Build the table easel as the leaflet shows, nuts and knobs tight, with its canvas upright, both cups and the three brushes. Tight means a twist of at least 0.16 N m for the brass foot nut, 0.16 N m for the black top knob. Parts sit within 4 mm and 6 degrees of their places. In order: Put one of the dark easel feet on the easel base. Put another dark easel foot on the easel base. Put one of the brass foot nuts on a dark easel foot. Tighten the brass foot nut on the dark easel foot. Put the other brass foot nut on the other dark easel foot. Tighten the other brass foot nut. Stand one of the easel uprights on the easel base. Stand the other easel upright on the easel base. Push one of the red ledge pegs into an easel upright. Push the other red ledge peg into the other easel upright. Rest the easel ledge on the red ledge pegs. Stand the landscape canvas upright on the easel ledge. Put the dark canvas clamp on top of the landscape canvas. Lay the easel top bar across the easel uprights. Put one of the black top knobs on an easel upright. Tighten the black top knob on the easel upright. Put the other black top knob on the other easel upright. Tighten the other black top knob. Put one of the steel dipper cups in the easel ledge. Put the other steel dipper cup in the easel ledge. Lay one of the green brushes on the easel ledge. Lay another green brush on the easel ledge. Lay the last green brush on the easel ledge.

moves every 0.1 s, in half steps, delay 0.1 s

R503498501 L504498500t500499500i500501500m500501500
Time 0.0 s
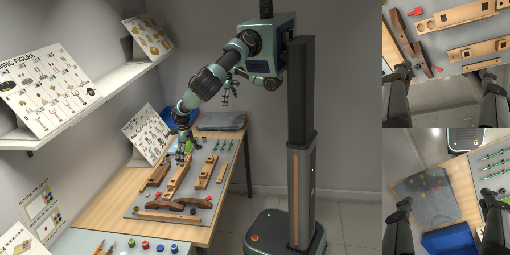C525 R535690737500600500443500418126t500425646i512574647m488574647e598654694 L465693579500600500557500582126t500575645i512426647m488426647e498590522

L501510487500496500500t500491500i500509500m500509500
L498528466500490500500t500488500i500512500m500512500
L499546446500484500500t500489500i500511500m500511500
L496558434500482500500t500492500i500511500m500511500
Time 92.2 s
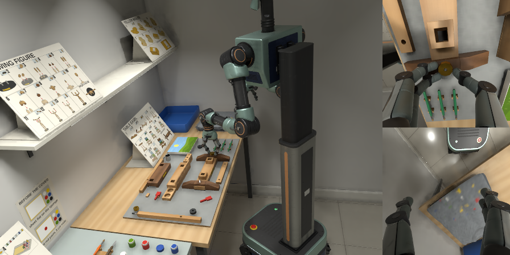C525 R569708759500600500422500437126t500425646i512574647m488574647e617672700 L494733648500600500410500544026t500522645i512475647m488482646e539667583

Li500501500
Lt500501500i500501500
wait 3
L499500494500464500500
L497502488500430500500
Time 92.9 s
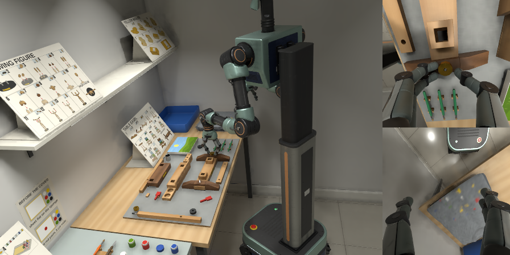C525 R569708759500600500422500437126t500425646i512574647m488574647e617672700 L494732648500600501410500544030t500524645i512477647m488477646e539667583

L498500490500418500500
L500498496500416500500
L501498497500414500500
L501500497500420500500
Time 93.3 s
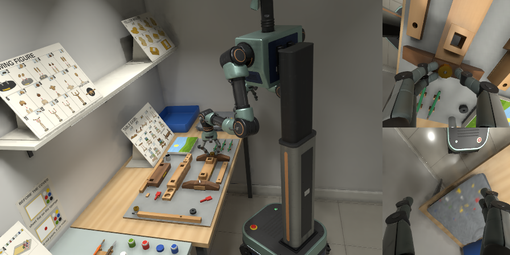C525 R569708759500600500422500437126t500425646i512574647m488574647e617672700 L493733647500600501400500491030t500524645i512477647m488477646e538666581

L501500497500448500500
Lt500497500i500504500m500503500
L502498499t500496500i500505500m500504500
hold
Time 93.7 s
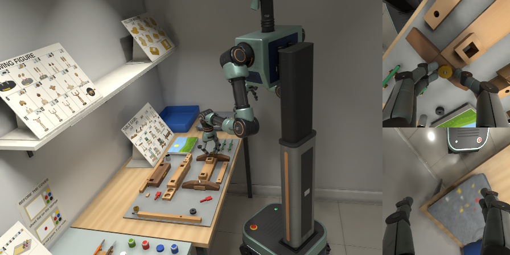C525 R569708759500600500422500437126t500425646i512574647m488574647e617672700 L493733647500600501411500454029t500524645i512477646m488477646e538666581

Lt500496500i500505500m500504500
L502498499t500496500i500505500m500504500
Lt500501500i500500499m500504500
Li500499499m500501500
Lt500491497i500508497m500505498
Lt500482494i500514496m500511496
Lt500485495i500512497m500510497
Lt500486494i500513496m500511496
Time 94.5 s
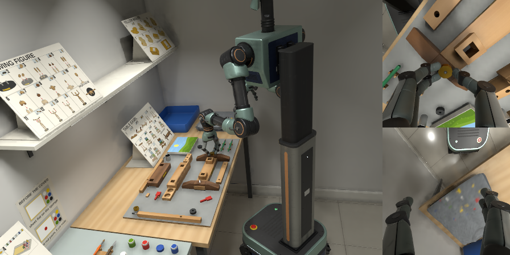C525 R569708759500600500422500437126t500425646i512574647m488574647e617672700 L493733647500600501411500455018t500518645i512482646m488483646e538666581

Lt500485494i500514495
Lm500511496
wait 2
L503498497498504501500
L503498497498508501500
L504498498500512500500t500484494i500515495m500512496
L503498497500512500500t500482492i500516494m500513495
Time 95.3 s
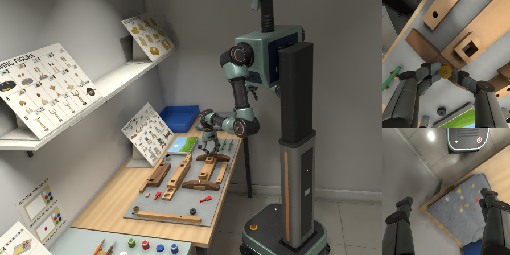C525 R569708759500600500422500437126t500425646i512574647m488574647e617672700 L493733647500600500409500458018t500518645i512482646m488484646e538666582

L503496497500512500500t500479490i500518493m500514494
L501498497500512500500t500478490i500519493m500515494
L501498497500512500500
L501496497500512500500i500519492
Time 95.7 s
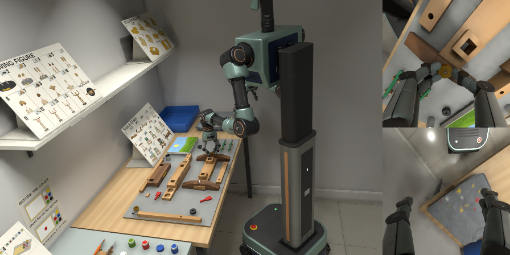C525 R569708759500600500422500437126t500425646i512574647m488574647e617672700 L493733647500600500405500467017t500518645i512482646m488485646e538666582

L501496497500512500500
L501498497501512502500
L501498497501512502500
L501496497500512500500
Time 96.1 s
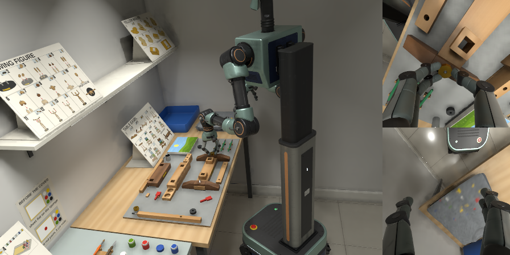C525 R569708759500600500422500437126t500425646i512574647m488574647e617672700 L493733647500600500403500474016t500517645i512482646m488485646e538666582

L501498497500510500500
L501498497500508500500
L501496497500506500500
L501498497498504501500
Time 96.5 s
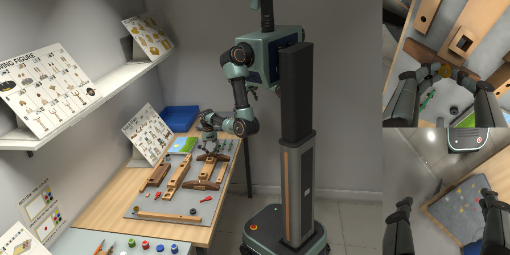C525 R569708759500600500422500437126t500425646i512574647m488574647e617672700 L493733647500600500402500480016t500517645i512482646m488486646e538666582

L501498497498504501500
L501496497500506500500
hold
L501498497501504502500
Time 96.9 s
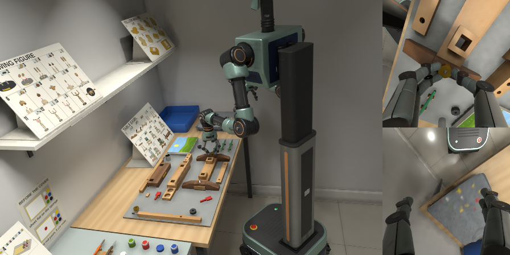C525 R569708759500600500422500437126t500425646i512574647m488574647e617672700 L493733647500600500401500483016t500517645i512482646m488485646e538667582

L501498497501506502500
Lt500480491i500520492m500513495
L501498497500504500500
L501498497500504500500
